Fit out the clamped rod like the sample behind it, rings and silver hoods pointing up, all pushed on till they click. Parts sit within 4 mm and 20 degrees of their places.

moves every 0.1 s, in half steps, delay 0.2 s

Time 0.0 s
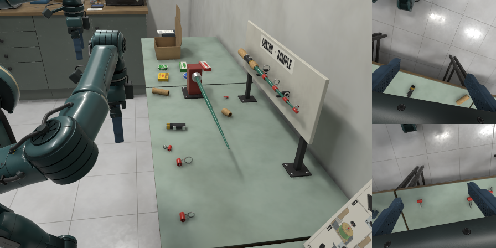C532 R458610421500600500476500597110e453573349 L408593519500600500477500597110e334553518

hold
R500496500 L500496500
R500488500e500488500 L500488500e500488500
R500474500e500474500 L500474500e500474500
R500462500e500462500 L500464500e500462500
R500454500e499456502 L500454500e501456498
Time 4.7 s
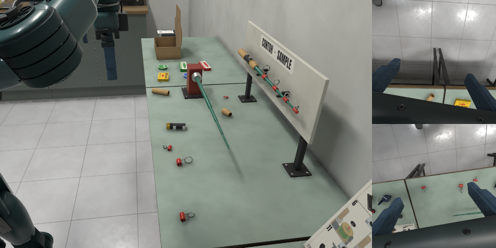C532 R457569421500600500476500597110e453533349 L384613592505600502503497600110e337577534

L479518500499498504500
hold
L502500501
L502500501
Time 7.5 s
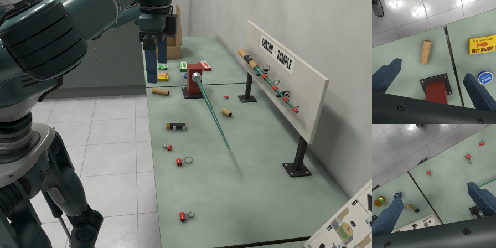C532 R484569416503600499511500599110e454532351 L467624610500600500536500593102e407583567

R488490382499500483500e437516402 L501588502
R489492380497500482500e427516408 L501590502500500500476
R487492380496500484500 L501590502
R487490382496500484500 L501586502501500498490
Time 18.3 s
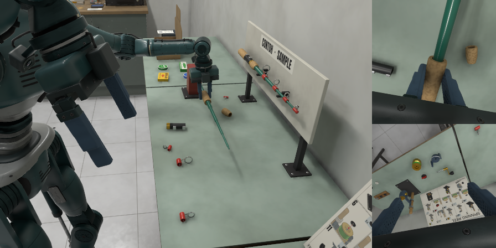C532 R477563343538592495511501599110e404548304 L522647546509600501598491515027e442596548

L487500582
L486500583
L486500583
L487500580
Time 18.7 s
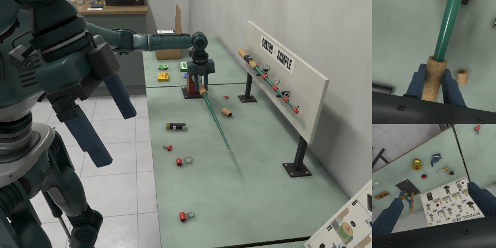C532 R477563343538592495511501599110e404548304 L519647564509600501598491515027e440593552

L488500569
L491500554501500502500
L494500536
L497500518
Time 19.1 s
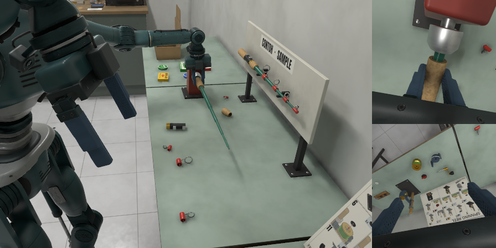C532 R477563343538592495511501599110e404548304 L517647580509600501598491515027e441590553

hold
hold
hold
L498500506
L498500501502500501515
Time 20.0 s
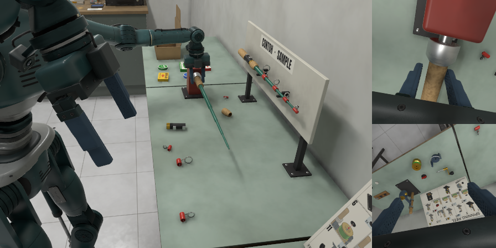C532 R477563343538592495511501599110e404548304 L516647583508600501599492515042e442589552

L501474498
L496448499501502498500
L495422496502516501500
L493408490505532504500
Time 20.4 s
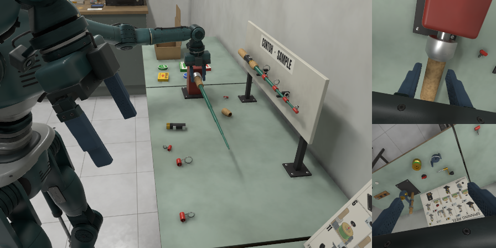C532 R477563343538592495511501599110e404548304 L516643582508600502599492515042e442588553

L487424465505544504500
L480452440505548504503
L473476419507550504500
L468490403507552506500e463492520
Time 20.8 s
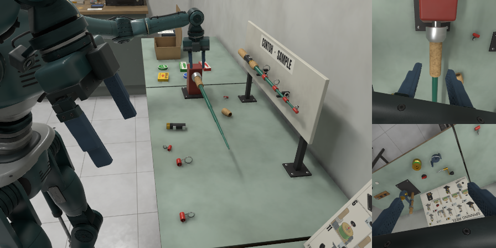C532 R477563343538592495511501599110e404548304 L513626577507600503599493489042e438583557

L466500394505552506500e470492516
L467502392505550506500e481498509
L465502390504552507500
L465504392504552507500
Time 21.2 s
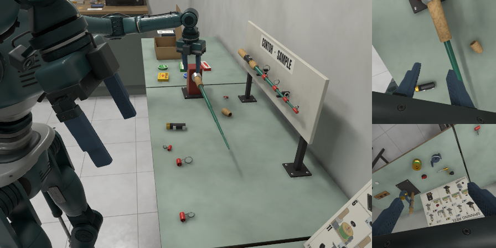C532 R477563343538592495511501599110e404548304 L507624556506600507588498452045e431581561

L467508397502552507500
L470514404502550507503
L475530420504550507500
L480550438504552507500
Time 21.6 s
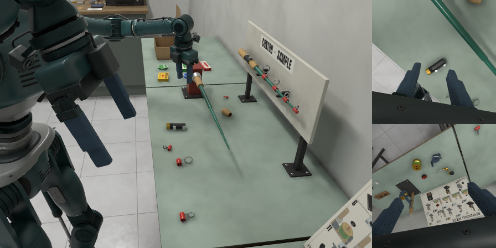C532 R477563343538592495511501599110e404548304 L499624533504600509563504422045e430583561

L487572459504552509500
L492590477504550509500
L496602493502548507500
L498602499502544507500
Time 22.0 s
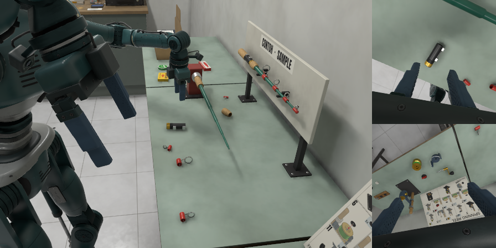C532 R477563343538592495511501599110e404548304 L496637521501599511528510405048e433588558

L499582502503532505500
L499556502501516502500
L499528502500506500500
L499508502
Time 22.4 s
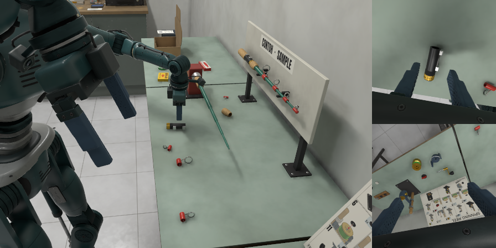C532 R477563343538592495511501599110e404548304 L495657521500599513500513401048e433594555

hold
hold
hold
hold
L501516502500498500497
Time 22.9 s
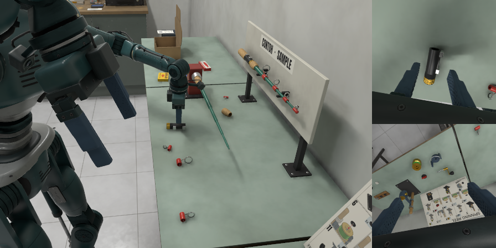C532 R477563343538592495511501599110e404548304 L495659522500599513498513401048e432595555

L503534505500496500493
L502542507500494500500
L502542507500494500497
L502534507
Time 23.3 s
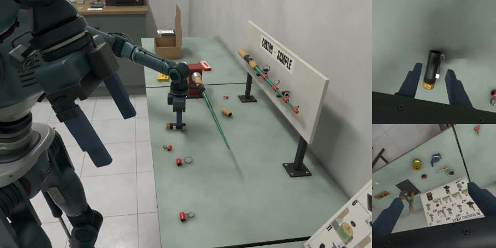C532 R477563343538592495511501599110e404548304 L496663522500599513501513401041e432597554

L501522504
L499510502
hold
hold
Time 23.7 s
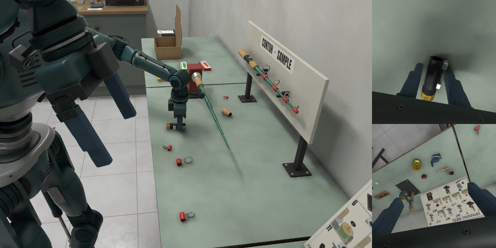C532 R477563343538592495511501599110e404548304 L496670524500599513503513401038e432599552

L500500500500500500462
hold
hold
hold
hold
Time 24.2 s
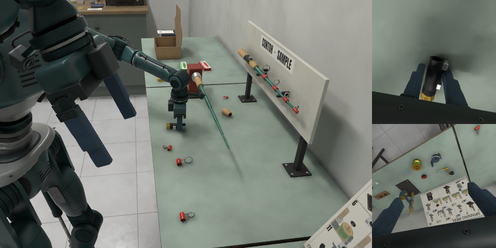C532 R477563343538592495511501599110e404548304 L496670524500599513503513401027e432599552

hold
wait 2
L502478486501496496500
L506458471501490490500
L511458447500480479500
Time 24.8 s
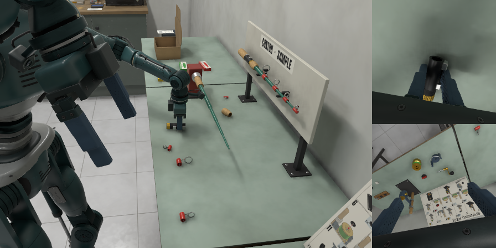C532 R477563343538592495511501599110e404548304 L496670523500599513503513401024e432599552

L516470423499470468500
L520478410496466463500
L520478408492466462500
L518478409490466464500
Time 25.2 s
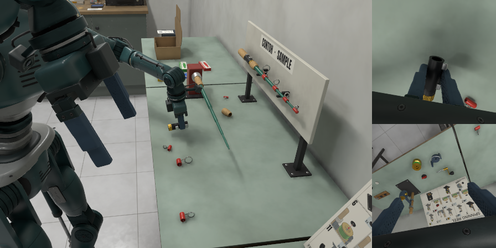C532 R477563343538592495511501599110e404548304 L499661510516598514522510403024e433600551

L518478409490466464500
L520476410488466461500
L520476410486468461500
L518476409482470461500
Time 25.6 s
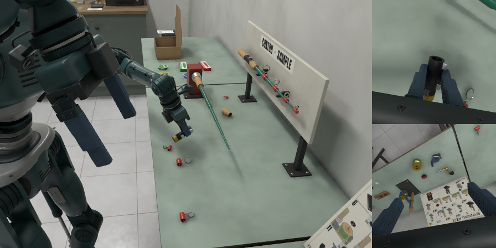C532 R477563343538592495511501599110e404548304 L503657490539591515547494412024e435609543

L518476409480470461500
L518474409480472463500e500546421
L518474409478474462500
L517474411476476462500
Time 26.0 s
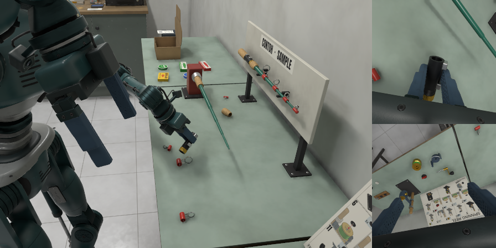C532 R477563343538592495511501599110e404548304 L507651470561578515561467428024e437620528

L517472411476476462500
L518472409474478461500
L516472409472480461500
L516472411470484460500
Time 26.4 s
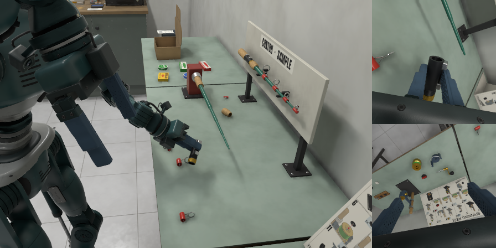C532 R477563343538592495511501599110e404548304 L511646451578561516559438448024e437627510

L514470410469486462500
L514470410467488461500
L514470410467488461500
L513472412467492463500
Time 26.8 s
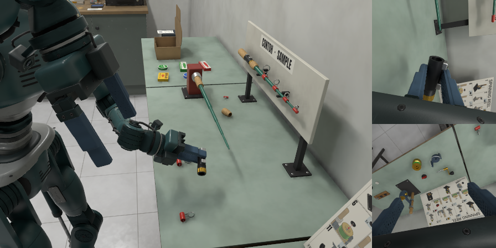C532 R477563343538592495511501599110e404548304 L515640431591540515542414471024e436630493

L512474416468494466500
L509480434475496472500
L505486456482498482500
L504492480490500491500
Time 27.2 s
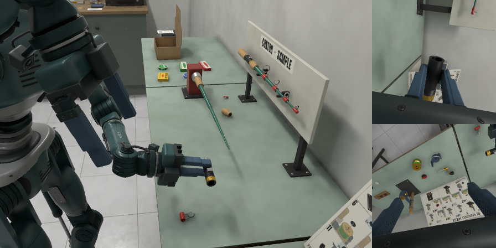C532 R477563343538592495511501599110e404548304 L518634412597517515518402495024e437628476

L502496494
hold
hold
hold
B502503500
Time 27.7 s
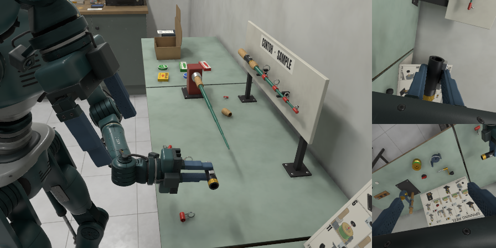C532 R477563343538592495511501599110e404548304 L518633408598512515512401501024e437626470

B505510500
B509518501
B512524501
B515528501
B517531500
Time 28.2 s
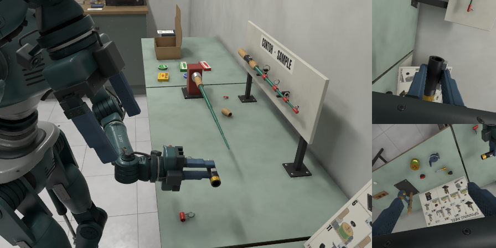C532 R480564346539592496511500599110e407548307 L521633412598512515512401501024e440626474

B518533501
B517533501
B516531501
B514528500
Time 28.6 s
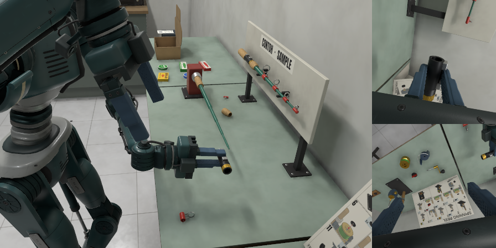C532 R489564359538592495511500599110e416548320 L530633425598512515512401501024e448626486

B512523500
B509516500
B505509501
hold
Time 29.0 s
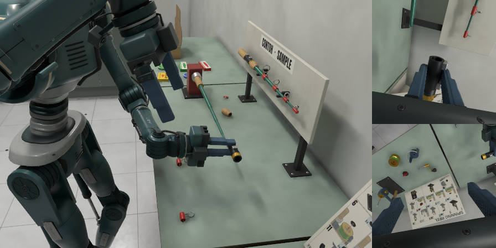C532 R497563371538592495510501599110e424548332 L537633437598512515512401502024e456626498

hold
hold
hold
hold
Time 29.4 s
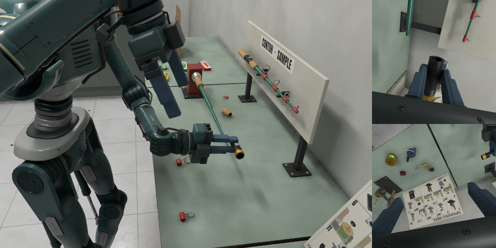C532 R498563373538592495510501599110e425548334 L539633439598512515512401501024e457626500

hold
hold
L500528500
L500554500
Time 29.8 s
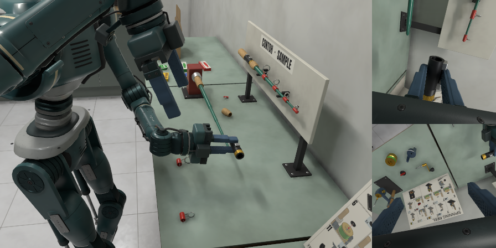C532 R498563373538592496510501599110e425548334 L539633439598512515512401501024e457626500

L498554508
L496538515500502500500
L496522515
hold
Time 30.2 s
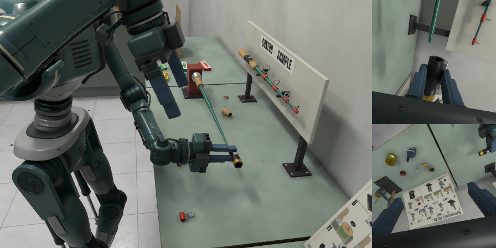C532 R498563373538592496510501599110e425548334 L539642440598512515512401501024e456626500

hold
hold
L500504515
L499508531499500502500
L496508549
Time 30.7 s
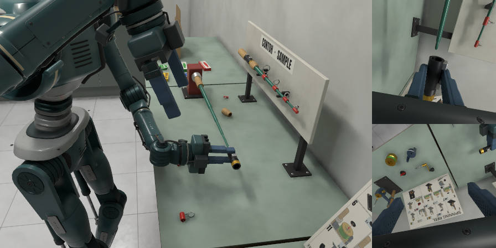C532 R498563373538592496510501599110e425548334 L538644442598512515512401501024e455628502

L492502562
L489500582
L486500598
L486500604e483506601
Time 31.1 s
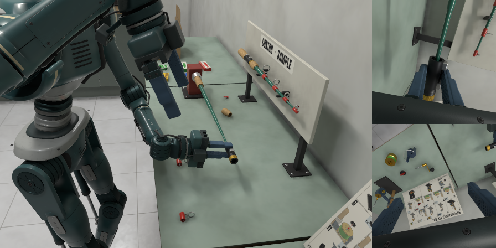C532 R498563373538592496510501599110e425548334 L537645452598513514513401502024e453631512

L486500604e483498601
L484500604e478492598
L484500604e475486595
L484500604e473480594
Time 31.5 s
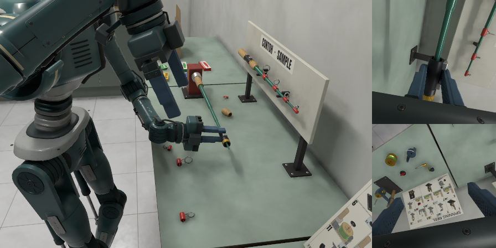C532 R498563373539592496510501599110e425548334 L534645474598513514513401501024e449632534

L486500604e474474590
L487498596e476468583
L488498584
L492500562
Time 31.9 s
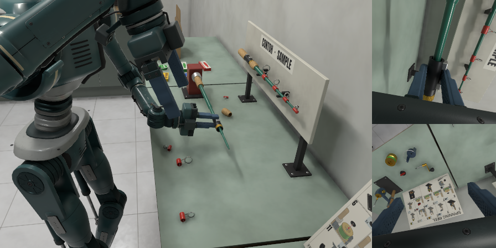C532 R498564373538592496510501599110e425548334 L530645496598512514512401501024e443628555

L494500542
L495500532
L497500526
L497500516
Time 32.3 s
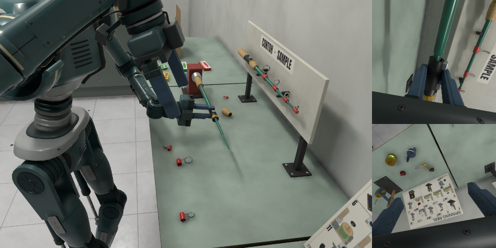C532 R498563373539592496510501599110e425548334 L528644511598512514512401501024e439622567

hold
hold
hold
L497500524
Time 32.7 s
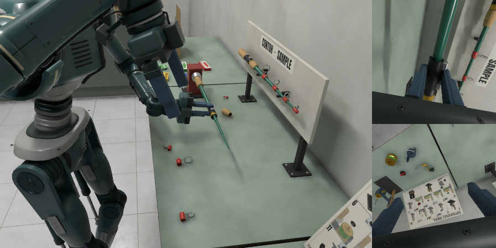C532 R498563373538592496510501599110e425548334 L528644514598512514512401502024e438620570

L494500548
L491500566
L488500576
L487500580
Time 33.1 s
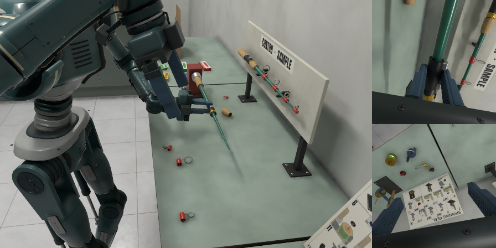C532 R498563373538592496510501599110e425548334 L527644521598512514512401501024e437617574

L489500580e488442549
L489500580e491440545
L487500580e491440539
L487500580
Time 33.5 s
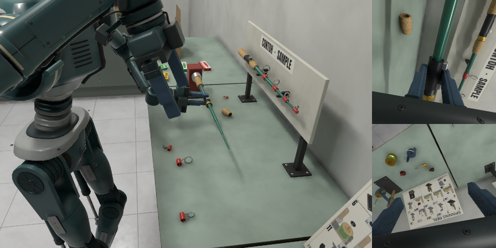C532 R498563373539592496510501599110e425548334 L524644538598512514512401501024e433606585

L490500578
L490500572
L490500562502498501500
L493500546
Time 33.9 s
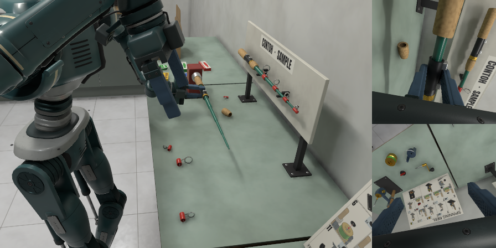C532 R498563373539592496510501599110e425548334 L521644555598512514512401501024e431593593

L494500534
L496500536
L495500544
L495500544
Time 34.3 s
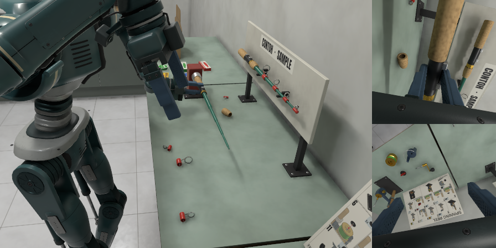C532 R498564372538592496510500599110e425548334 L520644561598512512512401502024e430586595

L496498543
hold
hold
L498498529
L499498516
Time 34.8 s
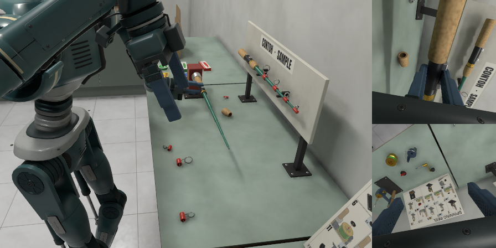C532 R498564372538592496510500599110e425548334 L520644562599512509512401502024e430584596

L501498504
L501498496
L500498494
hold
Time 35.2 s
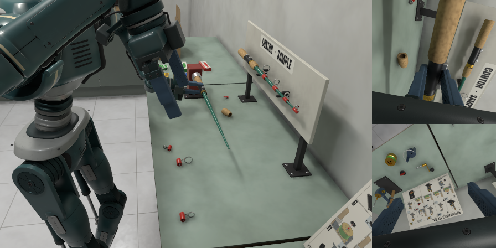C532 R498563374538592496510501599110e426548334 L520644562599512512512401502024e430586596

hold
L500498494500500500515
hold
L501500496501498502500
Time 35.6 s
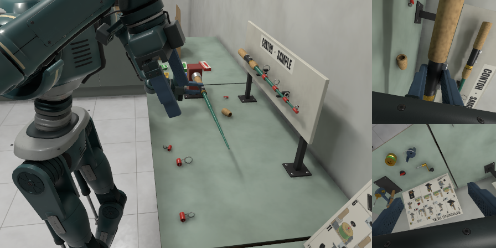C532 R498563374538592495510501599110e426548334 L520644562598511515511401501024e430587595

hold
L496502499
L474498495
L455494483499500504500
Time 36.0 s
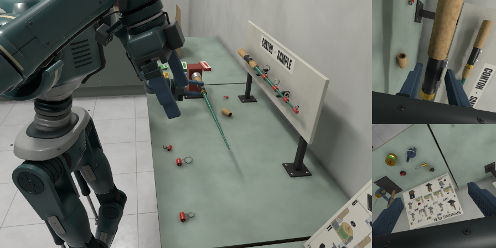C532 R498563373538592496510501599110e425548334 L521644561598512515512401501039e430587595

L459488448493494517500
L478484417485486529503
L501480402483482537500
L518476403483482543500e536572463
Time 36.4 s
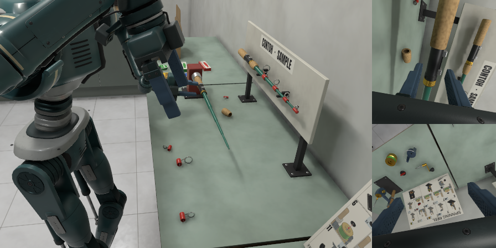C532 R498563373538592495510501599110e425548334 L513643556597518516517402504039e429586596

L542468419485488546500e562562458
L566462438484494547500e580542454
L581456457485500546500
L587456471483504543504
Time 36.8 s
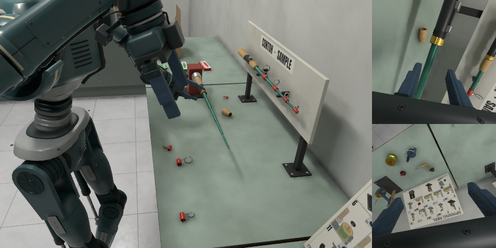C532 R498563373538592495510501599110e425548334 L517637536584548524545413519042e437599588

L589466486481504544500
L588482498477502543500
L568520524476496539500
L544562548477488537503
